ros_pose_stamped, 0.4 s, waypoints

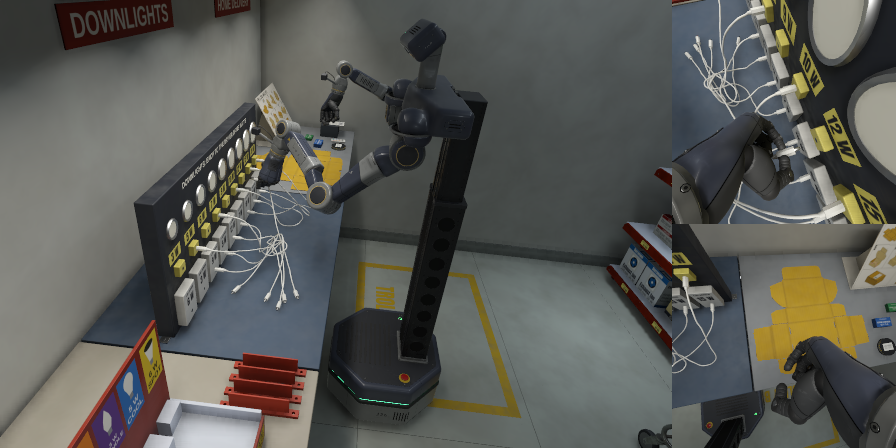R 355 -387 300, -27 51 -82, 69 -48 -53, 10, tips 17 29 107, 18 65 108, 7 43 74, -10 40 66, -22 39 60. L 583 2 175, 45 -47 -75, 0 -85 53, 0, tips 17 -35 106, 19 -56 108, 7 -45 63, -10 -43 56, -22 -42 51. Base. Camera 227 1400 850, 3 -86 -50, -99 -8 8
right_pose: {position: {x: 0.3546, y: -0.3866, z: 0.3001}, orientation: {x: -0.861, y: -0.407, z: 0.013, w: 0.303}}
right_gripper: {position: 0.0102}
right_thumb: {thumb_x: 0.0173, thumb_y: 0.0290, thumb_z: 0.1066}
right_index: {index_x: 0.0176, index_y: 0.0654, index_z: 0.1081}
right_middle: {middle_x: 0.0065, middle_y: 0.0431, middle_z: 0.0738}
right_ring: {ring_x: -0.0100, ring_y: 0.0400, ring_z: 0.0658}
right_little: {little_x: -0.0216, little_y: 0.0386, little_z: 0.0598}
left_pose: {position: {x: 0.5833, y: 0.0019, z: 0.1745}, orientation: {x: 0.935, y: 0.063, z: 0.225, w: 0.268}}
left_gripper: {position: 0.0005}
left_thumb: {thumb_x: 0.0171, thumb_y: -0.0351, thumb_z: 0.1059}
left_index: {index_x: 0.0185, index_y: -0.0564, index_z: 0.1077}
left_middle: {middle_x: 0.0066, middle_y: -0.0447, middle_z: 0.0629}
left_ring: {ring_x: -0.0098, ring_y: -0.0429, ring_z: 0.0557}
left_little: {little_x: -0.0224, little_y: -0.0418, little_z: 0.0508}
base: {forward: 0.0000, left: 0.0000, turn_left: 0.000}

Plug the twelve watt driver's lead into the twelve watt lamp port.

right_pose: {position: {x: 0.3547, y: -0.3867, z: 0.3000}, orientation: {x: -0.861, y: -0.407, z: 0.013, w: 0.303}}
right_thumb: {thumb_x: 0.0178, thumb_y: 0.0283, thumb_z: 0.1069}
right_index: {index_x: 0.0176, index_y: 0.0653, index_z: 0.1081}
right_middle: {middle_x: 0.0065, middle_y: 0.0436, middle_z: 0.0732}
right_ring: {ring_x: -0.0100, ring_y: 0.0402, ring_z: 0.0652}
right_little: {little_x: -0.0213, little_y: 0.0386, little_z: 0.0599}
left_pose: {position: {x: 0.6060, y: 0.0043, z: 0.1721}, orientation: {x: 0.937, y: 0.066, z: 0.214, w: 0.267}}
left_gripper: {position: 0.0000}
left_thumb: {thumb_x: 0.0192, thumb_y: -0.0490, thumb_z: 0.0987}
left_index: {index_x: 0.0216, index_y: -0.0434, index_z: 0.0997}
left_middle: {middle_x: 0.0066, middle_y: -0.0452, middle_z: 0.0625}
left_ring: {ring_x: -0.0099, ring_y: -0.0429, ring_z: 0.0555}
left_little: {little_x: -0.0215, little_y: -0.0424, little_z: 0.0503}
